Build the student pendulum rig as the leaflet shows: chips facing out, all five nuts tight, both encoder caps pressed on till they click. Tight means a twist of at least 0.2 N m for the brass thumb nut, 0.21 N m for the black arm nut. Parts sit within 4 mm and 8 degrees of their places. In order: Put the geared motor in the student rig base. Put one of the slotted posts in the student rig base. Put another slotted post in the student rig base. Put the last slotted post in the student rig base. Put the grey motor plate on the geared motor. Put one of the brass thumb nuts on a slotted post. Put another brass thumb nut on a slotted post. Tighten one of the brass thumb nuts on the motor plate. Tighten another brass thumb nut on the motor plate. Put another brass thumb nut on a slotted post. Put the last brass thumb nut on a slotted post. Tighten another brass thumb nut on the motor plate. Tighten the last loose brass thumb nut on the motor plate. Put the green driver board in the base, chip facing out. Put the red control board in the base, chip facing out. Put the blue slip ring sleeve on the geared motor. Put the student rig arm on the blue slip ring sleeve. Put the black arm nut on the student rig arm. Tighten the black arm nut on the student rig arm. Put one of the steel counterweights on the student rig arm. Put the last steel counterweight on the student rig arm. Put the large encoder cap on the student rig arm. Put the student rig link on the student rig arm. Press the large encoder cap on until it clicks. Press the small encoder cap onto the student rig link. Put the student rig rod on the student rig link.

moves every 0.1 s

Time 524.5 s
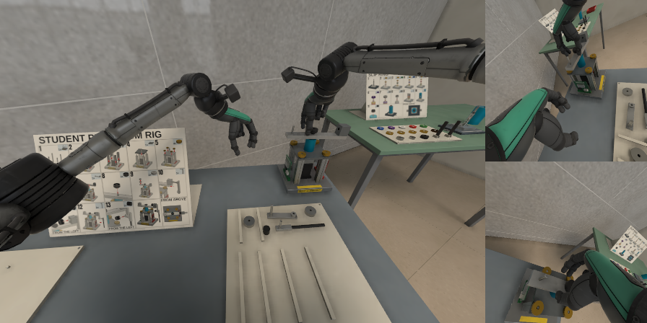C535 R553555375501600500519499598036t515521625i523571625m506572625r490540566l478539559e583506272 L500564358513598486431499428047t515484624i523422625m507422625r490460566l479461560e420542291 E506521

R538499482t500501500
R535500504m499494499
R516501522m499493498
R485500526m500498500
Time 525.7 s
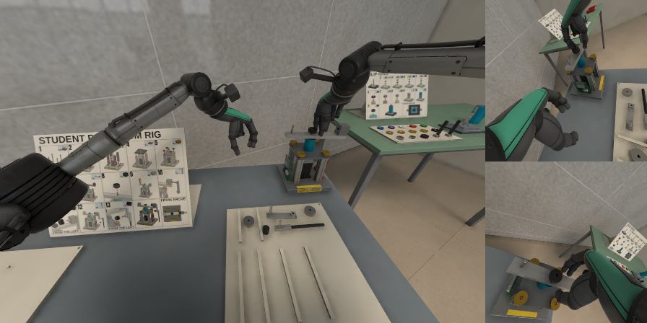C535 R563555376500600500519500598035t516522625i523572625m506572625r490540566l478539559e586508271 L500564358513598486431499428047t515484624i523422625m507422625r490460566l479461560e419542291 E506521

R466499516
R467500495m500501500
R483500477t507506500
R516499474t502502499
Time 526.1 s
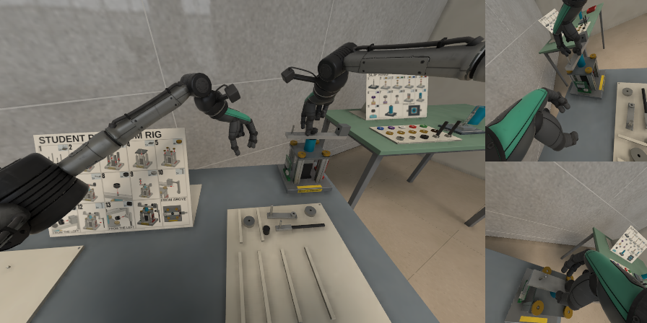C535 R553555375501600500519499598035t515521625i523572625m506572625r490540566l478539559e583506272 L500564358513598486431499428047t515484624i523422625m507422625r490460566l479461560e420542291 E506521

R538499482
R535501504e510506498
R516501522m500493498e484511515
R485499526m500499500e468509520
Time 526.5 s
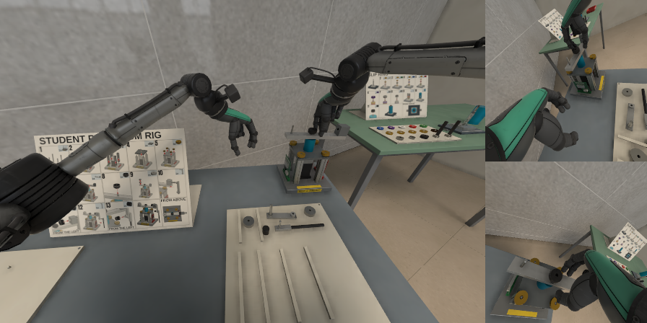C535 R563555376500600500519499598035t515522624i523572625m506572625r490540566l478539559e586508271 L500564358513598486431499428047t515484624i523422625m507422625r490460566l479461560e419542291 E506521

R466500516
R467500495
R483500477t506506500
R516499473
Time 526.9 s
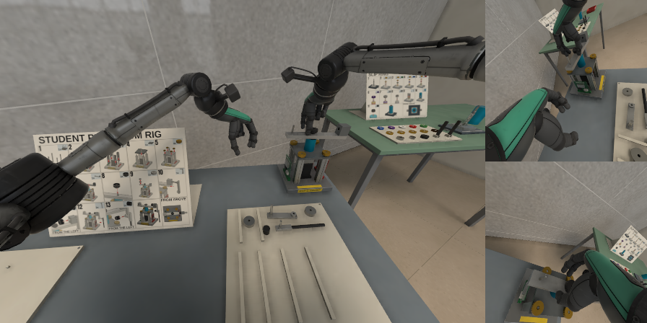C535 R553555375501600500519499598036t515521624i523572625m506572625r490540566l478539559e583506272 L500564358513598486431499428047t515484624i523422625m507422625r490460566l479461560e420542291 E506521

R538499482t500501500e530495481
R535501505
R516501521m500493498
R488500517m500498500
